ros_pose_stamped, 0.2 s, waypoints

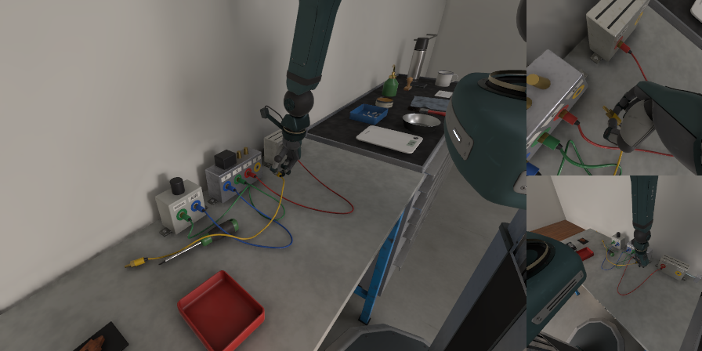R 505 -136 49, 31 53 -79, -21 -77 -60, 1, tips 17 35 106, 19 56 108, 7 45 63. Base. Camera 248 514 504, 35 -76 -54, -91 -41 -2
pose: {position: {x: 0.5051, y: -0.1357, z: 0.0492}, orientation: {x: -0.935, y: 0.151, z: -0.117, w: 0.300}}
gripper: {position: 0.0009}
thumb: {thumb_x: 0.0171, thumb_y: 0.0347, thumb_z: 0.1057}
index: {index_x: 0.0185, index_y: 0.0565, index_z: 0.1078}
middle: {middle_x: 0.0065, middle_y: 0.0446, middle_z: 0.0630}
base: {forward: 0.0000, left: 0.0000, turn_left: 0.000}

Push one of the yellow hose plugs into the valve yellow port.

pose: {position: {x: 0.5250, y: -0.1403, z: 0.0423}, orientation: {x: -0.934, y: 0.152, z: -0.119, w: 0.302}}
gripper: {position: 0.0000}
thumb: {thumb_x: 0.0206, thumb_y: 0.0551, thumb_z: 0.0935}
index: {index_x: 0.0234, index_y: 0.0367, index_z: 0.0940}
middle: {middle_x: 0.0065, middle_y: 0.0446, middle_z: 0.0629}
base: {forward: -0.0001, left: 0.0000, turn_left: -0.001}
